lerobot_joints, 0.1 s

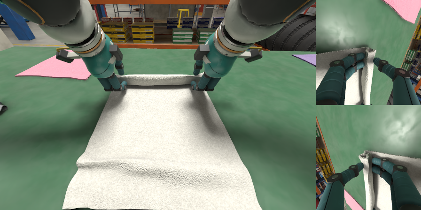R joints 109 44 -123 115 -142 50 121, 505 -115 856, 58 5 -81, -81 -2 -58, 18, tips 0 -19 145, 12 17 146, -12 16 146. L joints 95 49 -106 115 -142 61 108, 504 110 856, 59 -5 -81, 81 -1 59, 19, tips 0 20 145, 12 -16 146, -12 -16 146. Torso joints 479. Base. Head 0 43. Camera 191 0 1039, 73 0 -68, 0 -100 0
{"right_j1.pos": 108.6, "right_j2.pos": 44.2, "right_j3.pos": -123.3, "right_j4.pos": 114.7, "right_j5.pos": -142.3, "right_j6.pos": 50.4, "right_j7.pos": 120.8, "right_grip.pos": 14, "right_thumb_x.pos": 0.0, "right_thumb_y.pos": -19.1, "right_thumb_z.pos": 144.7, "right_index_x.pos": 11.5, "right_index_y.pos": 16.6, "right_index_z.pos": 146.2, "right_middle_x.pos": -11.5, "right_middle_y.pos": 15.7, "right_middle_z.pos": 146.1, "left_j1.pos": 94.9, "left_j2.pos": 49.1, "left_j3.pos": -105.8, "left_j4.pos": 115.0, "left_j5.pos": -141.9, "left_j6.pos": 60.5, "left_j7.pos": 107.8, "left_grip.pos": 15, "left_thumb_x.pos": 0.0, "left_thumb_y.pos": 19.9, "left_thumb_z.pos": 144.7, "left_index_x.pos": 11.5, "left_index_y.pos": -16.0, "left_index_z.pos": 146.2, "left_middle_x.pos": -11.5, "left_middle_y.pos": -15.8, "left_middle_z.pos": 145.9, "t1.pos": 479.4, "forward.pos": 0.0, "left.pos": 0.0, "turn_left.pos": 0.0, "pan.pos": 0.0, "tilt.pos": 42.9}

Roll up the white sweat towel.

{"right_j1.pos": 110.5, "right_j2.pos": 44.0, "right_j3.pos": -123.8, "right_j4.pos": 113.1, "right_j5.pos": -133.5, "right_j6.pos": 46.2, "right_j7.pos": 115.7, "right_grip.pos": 44, "right_thumb_x.pos": 0.0, "right_thumb_y.pos": -37.8, "right_thumb_z.pos": 145.2, "right_index_x.pos": 11.5, "right_index_y.pos": 35.8, "right_index_z.pos": 146.0, "right_middle_x.pos": -11.5, "right_middle_y.pos": 34.9, "right_middle_z.pos": 145.9, "left_j1.pos": 96.3, "left_j2.pos": 49.4, "left_j3.pos": -105.5, "left_j4.pos": 113.5, "left_j5.pos": -133.9, "left_j6.pos": 57.9, "left_j7.pos": 103.1, "left_grip.pos": 44, "left_thumb_x.pos": 0.0, "left_thumb_y.pos": 37.7, "left_thumb_z.pos": 145.3, "left_index_x.pos": 11.5, "left_index_y.pos": -36.4, "left_index_z.pos": 146.3, "left_middle_x.pos": -11.5, "left_middle_y.pos": -35.1, "left_middle_z.pos": 146.6, "t1.pos": 479.4, "forward.pos": 0.1, "left.pos": 0.0, "turn_left.pos": 0.0, "pan.pos": 0.0, "tilt.pos": 42.9}
